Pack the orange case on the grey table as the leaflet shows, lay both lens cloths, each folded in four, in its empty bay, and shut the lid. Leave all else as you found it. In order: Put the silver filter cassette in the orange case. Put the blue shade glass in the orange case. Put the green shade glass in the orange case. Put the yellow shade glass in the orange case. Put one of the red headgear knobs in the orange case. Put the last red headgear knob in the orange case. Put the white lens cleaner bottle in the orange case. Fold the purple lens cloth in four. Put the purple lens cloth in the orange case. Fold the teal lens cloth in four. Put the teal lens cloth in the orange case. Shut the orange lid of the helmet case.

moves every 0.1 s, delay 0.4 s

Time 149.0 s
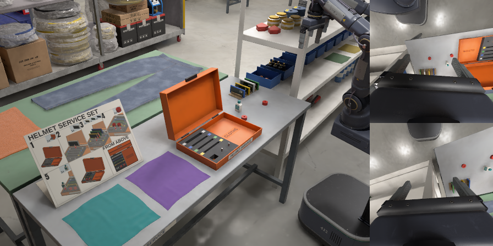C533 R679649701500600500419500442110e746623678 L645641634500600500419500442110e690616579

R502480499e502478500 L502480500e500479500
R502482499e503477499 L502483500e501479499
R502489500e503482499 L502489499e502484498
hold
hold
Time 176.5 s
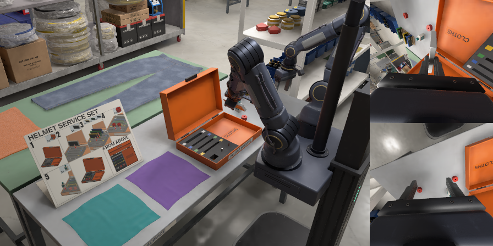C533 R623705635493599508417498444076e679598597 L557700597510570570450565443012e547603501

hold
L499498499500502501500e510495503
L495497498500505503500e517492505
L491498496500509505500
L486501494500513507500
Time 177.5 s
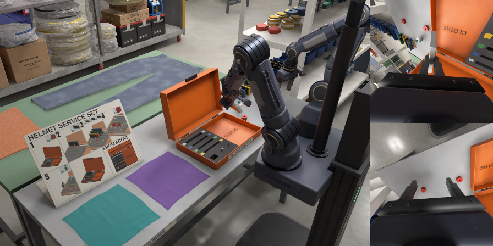C533 R624705635494599508417500444076e679598597 L552700596515571568436560451012e552601503

L484505492500516508500
L483505492499516508500
L482505492499516509500
L483505493500516508500
L484505493500516508500
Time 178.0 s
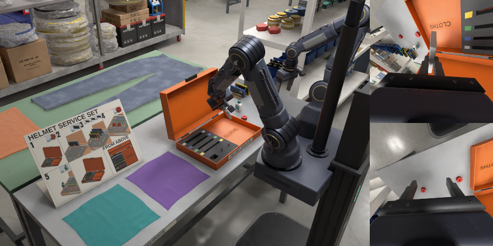C533 R624705635494599508417500444076e679598597 L543703592523575562416547474012e549602505

L483505492499516508500
L483505492499516509500
L482505493500516509500
L482505493500516509500
L483505493499516508500
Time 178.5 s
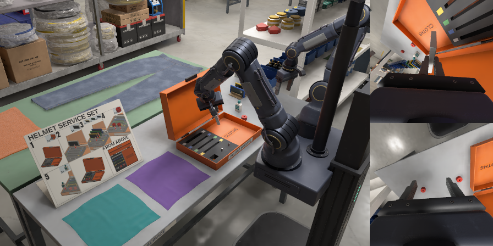C533 R624705635494599508417500444076e679598597 L533706588528580553406533501012e544605507

L482505492499516508500
L481505492500516508500
L481505492500516509500e494505507
L482506493500516509500
L483508493499516509500
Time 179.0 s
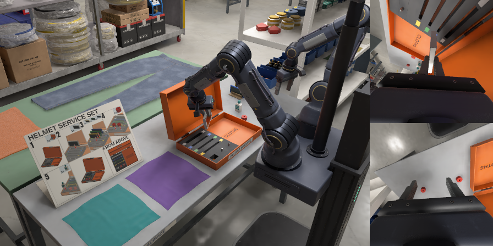C533 R624705635494599508417500444076e679598597 L523710584530585542406518529012e540608510

L482512493499515508500
L484518494500514507500
L488522495500510506500
L495524497500505503500
L499517499
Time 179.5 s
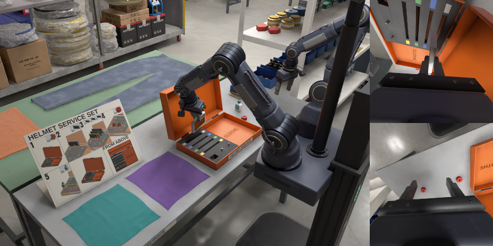C533 R624705635494599508417500444076e679598597 L513714580527590533417505556012e536611513

L501508500
hold
L501499499
hold
hold
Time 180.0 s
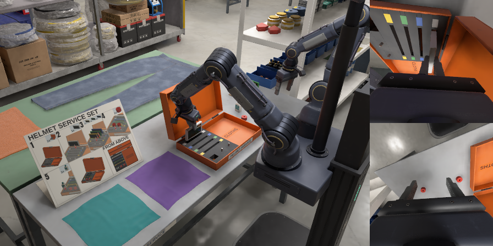C533 R624705635494599508417500444076e679598597 L509725579526592529425500566012e529617517

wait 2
L502502501
L502505503500501500500
L502508502
L501509501
L501510499
L500511499
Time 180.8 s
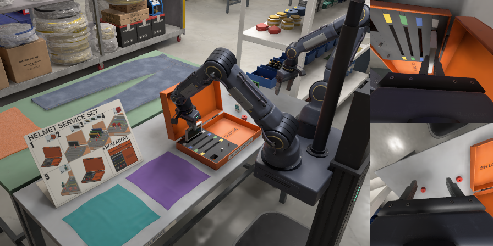C533 R624705635494599508417500444076e679598597 L509725579526592529425500566012e529617517

L501514499
L500514500
L500509499
hold
L501500499
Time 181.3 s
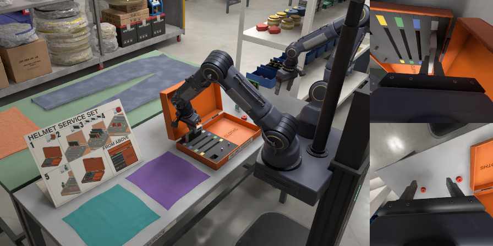C533 R624705635494599508417500444076e679598597 L509730580526592529425500566012e527620519

hold
L501500499500500500500
hold
hold
L501500500500500500513
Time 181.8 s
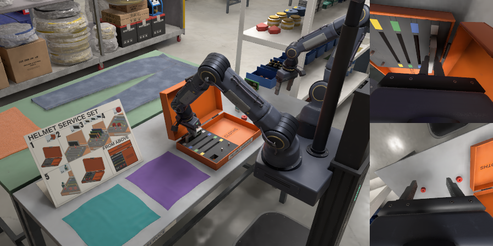C533 R624705635494599508417500444076e679598597 L509734580526592529425500566012e525623519

hold
hold
hold
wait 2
R499499501500500500493 L500497499
R494500509501499500500 L500487499
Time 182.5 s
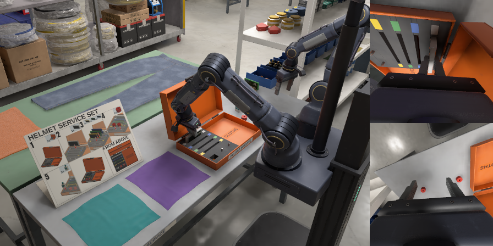C533 R624705635494599508417500444076e679598597 L509735580526592530425500566022e525623519

R488500519501498501479 L500476497499498500500
R480503532501497502500 L499472486498492500500
R474505541502496502467 L497475475497485500500
R471506544503496502500 L495482469497482499500
R470506545503496502485 L495489468497482499500
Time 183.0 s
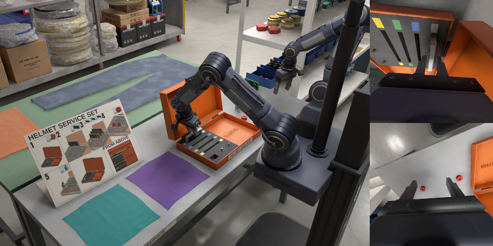C533 R622705638494599509417500443076e678598598 L509731580526592530425500566025e525622519

R471506545503496502500 L495492468496482499500
R471506545503496502496 L495493468496481499500
R470506546503496503500 L496492468496481499500
R470506546503496503500 L496492467496481500500
R470506546503496502500 L495492468496481500500
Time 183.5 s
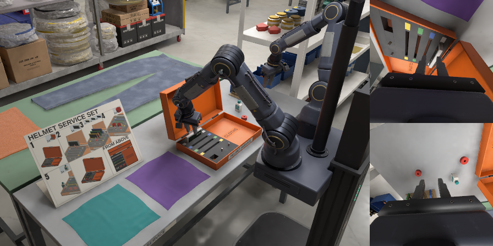C533 R605709662490599512422499437034e657601616 L506721564517594531408504539025e536610508

R470506545503496502500 L495493468496481499500
R471507543503496503500 L495493467496481499500
R474509540503496503500 L496492466496482499500
R482513527 L496492467496482500500
R490517515502499501500 L496492467496481500500
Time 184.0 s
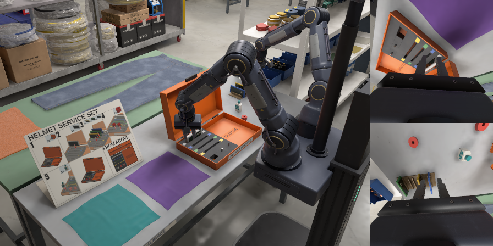C533 R590712685486598515427500432030e645608629 L504717549508595529400506506025e543605501

R496510506 L495492467497481499500
R500503501 L495492467497481499500
L496493466496481499500
R501499499 L496493467496482499500
L496492467496482500500
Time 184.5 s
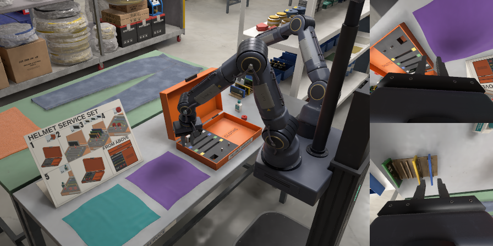C533 R580719700482597517430500429030e635621640 L501713530499597524406507468025e553601493

L495492466496481500500
L496492467496481499500
L496492466496481499500
L496492466496481500500
L496493467496481500500
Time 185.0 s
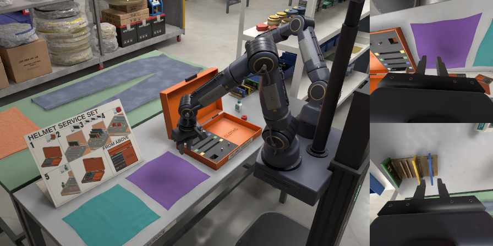C533 R580719700482597517430500429030e635621640 L499709512493599516423505437025e560599489

L497494471496484499500
L498495477497487499500
L499496487499493500500
hold
hold
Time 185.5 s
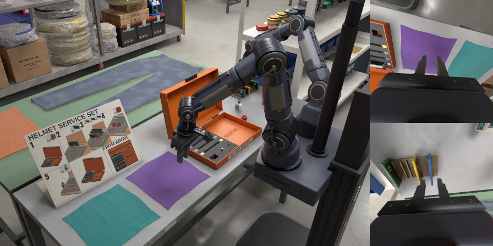C533 R580719700482597517430500429030e635621640 L497706496491599507446501416025e563599486

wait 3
L500500500
hold
hold
L501500499500499500500
hold
